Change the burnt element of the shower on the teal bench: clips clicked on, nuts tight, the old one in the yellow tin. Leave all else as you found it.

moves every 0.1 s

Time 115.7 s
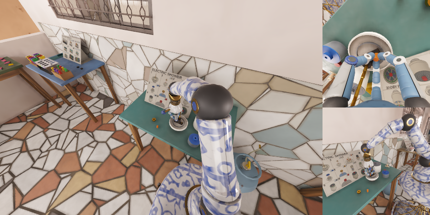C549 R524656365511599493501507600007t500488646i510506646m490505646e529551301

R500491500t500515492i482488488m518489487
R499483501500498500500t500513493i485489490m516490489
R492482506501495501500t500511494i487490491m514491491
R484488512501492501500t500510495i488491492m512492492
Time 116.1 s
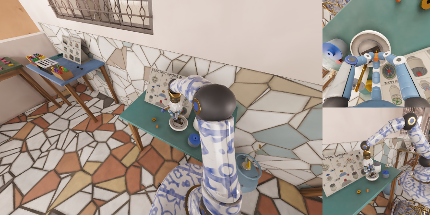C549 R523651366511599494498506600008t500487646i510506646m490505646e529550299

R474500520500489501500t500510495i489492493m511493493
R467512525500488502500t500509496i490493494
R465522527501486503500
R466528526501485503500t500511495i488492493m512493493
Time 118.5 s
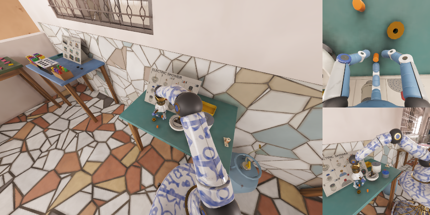C549 R500674384506600500459503591035t500473646i522512646m478512646e521572317

Ri505503500
hold
hold
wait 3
R500498500
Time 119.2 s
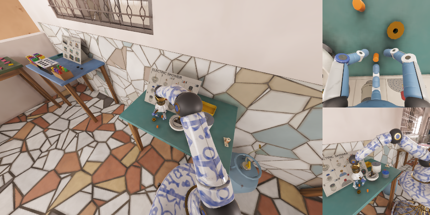C549 R500674384506600500459503591042t500471646i525514646m475514646e521572317

R500494500
R501488499
R501481499500498500500
R501473499500495500500
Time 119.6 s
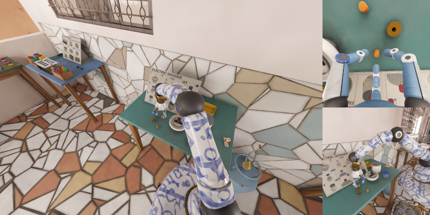C549 R501667383506600500457503590042t500471646i525514646m475514646e522569316

R504464497500493501500
R508457494500491501500
R514453490499489501500
R519454487499489501500
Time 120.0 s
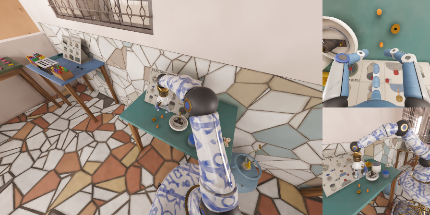C549 R505649380504600501444502583042t500471646i525514646m475514646e527560309

R525458483499489501500
R529461479499489501500
R531463477499489501500
R532465477499489501500
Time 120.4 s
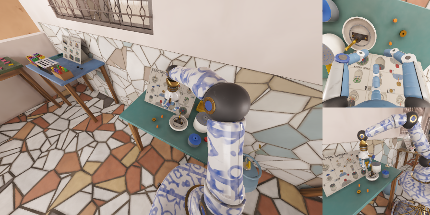C549 R517633371502600501432501573042t500471646i525514646m475514646e535548297

R531472477499490501500
R529482479499491501500
R523500483499492501500
R517518488499493500500
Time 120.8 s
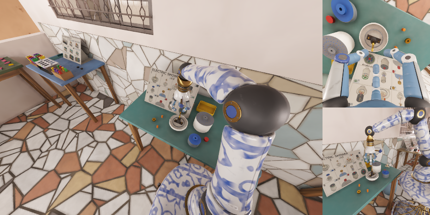C549 R528628363500600501423499563042t500471646i525514646m475514646e541541287

R510535494499493500500
R504545497499494500500
R501548499
R500543499
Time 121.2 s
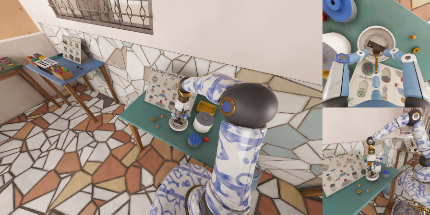C549 R530647362500600500419500558042t500471646i525514646m475514646e542544291

R500532500
R500522500
R500512499
hold
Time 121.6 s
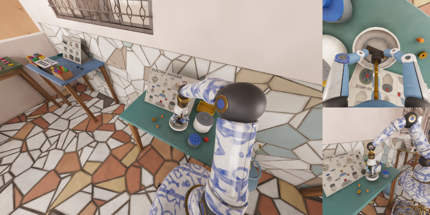C549 R530656362501600500419500558042t500471646i525514646m475514646e542547296

hold
hold
Rt500503500i498499500m502499500
Rt500505500i496498500m504498500
Rm504498500
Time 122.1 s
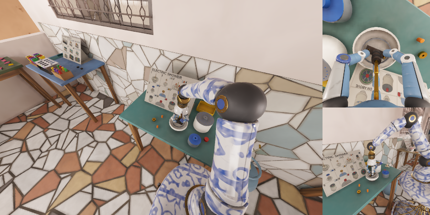C549 R530656362500600500419500558036t500475646i523513646m477513646e542546296

Rt500505500i496498500m504498500
Rt500505500i496498500m504498500
Rt500505500i496498500m504498500
Rt500505500i496498500m504498500
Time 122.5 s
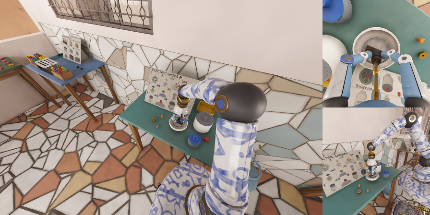C549 R530656362500600500419500558025t500481646i518511647m481511646e542546296

Rt500505500i496497500m504498500
Rt500505500i496497500m504498500
Rt500503500i496497500m504498500
Rt500499500i499500500m504498500
Rt500504498i496498498m504498498
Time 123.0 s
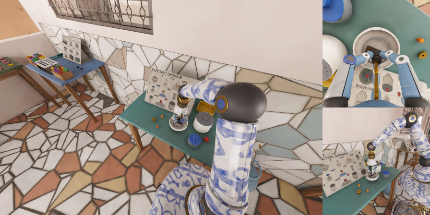C549 R530655362500600500419500558018t500483647i515509647m485508647e542546296

Rt500511495i488493493m511494494
Rt500514494i485491492m514492492
R500499500t500512494
R500494501i486492492
R500487501
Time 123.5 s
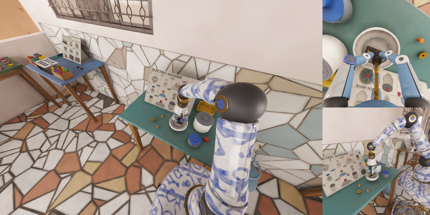C549 R530655362501600500419500558015t500485646i514508646m486508646e542546295

R500479500t500512494i485492492m514491492
R500471500t500514493i483491490m516490490
R500460500t500515492i481490489m518489488
R500451501t500516492i481490488m519488488
